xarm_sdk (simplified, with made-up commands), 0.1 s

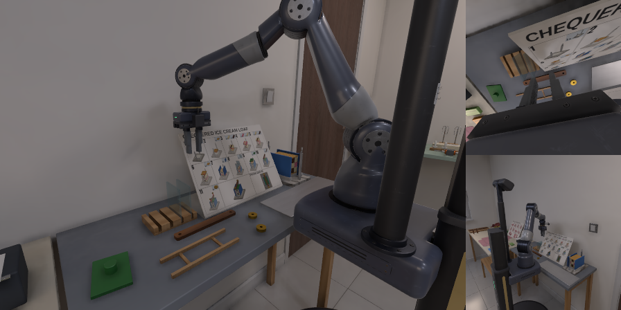R 454 315 224, 0 -1 -100, 10 -99 1, 26. Base. Camera -186 622 385, 78 -57 -25, -59 -81 0
arm.set_servo_cartesian([454.4, 315.3, 223.6, 179.5, 0.2, 5.9])
arm.set_gripper_position(202)
base.move(0.0, 0.0, 0.0)

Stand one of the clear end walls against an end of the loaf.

arm.set_servo_cartesian([451.9, 350.0, 192.8, 179.9, 0.1, 6.2])
